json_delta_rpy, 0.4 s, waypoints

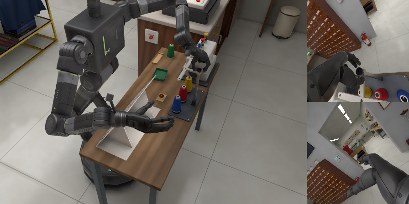R 502 -353 486, 46 88 -7, 89 -46 6, 96, tips 15 -12 123, 21 106 124, 4 106 125, -13 107 122, -28 104 102. L 502 206 289, 3 3 -100, -91 -40 -4, 39, tips 15 -20 124, 24 -74 125, 6 -74 125, -10 -40 66, -21 -39 60. Base. Camera 748 -1006 1240, -28 64 -71, 91 42 3

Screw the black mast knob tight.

{"right": {"position": {"x": 0.0, "y": -0.1, "z": 0.0}}, "left": {"position": {"x": 0.1, "y": -0.1, "z": 0.0}, "grip": 0.27, "thumb": {"thumb_x": 0.1, "thumb_y": -7.4, "thumb_z": 0.0}, "index": {"index_x": 0.0, "index_y": 7.7, "index_z": 0.0}, "middle": {"middle_x": 0.0, "middle_y": 8.7, "middle_z": 0.0}, "ring": {"ring_x": 0.4, "ring_y": 0.0, "ring_z": 0.0}, "little": {"little_x": 0.4, "little_y": 0.5, "little_z": -0.1}}, "base": {"forward": -0.1, "left": 0.1, "turn_left": 0.0}}
